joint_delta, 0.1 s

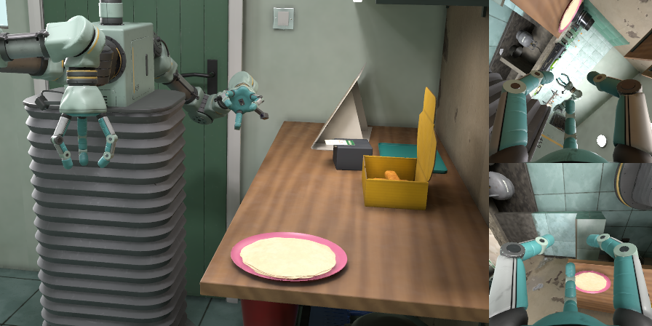R joints 78 124 -66 131 -124 116 93, 156 -558 212, 4 -16 -99, 56 82 -11, 58, tips 0 -37 147, 32 19 147, -32 18 146. L joints 26 43 -29 129 -94 56 16, 381 34 204, 10 -98 -16, 93 4 37, 59, tips 0 38 146, 33 -19 146, -32 -19 147. Torso joints 357. Base. Camera 639 -1704 558, -13 95 -28, 99 14 2

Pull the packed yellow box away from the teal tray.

R499499501499500500500499t500500500i500500500m500500500 L614489418452392546466506t500503500i503498500m497498500
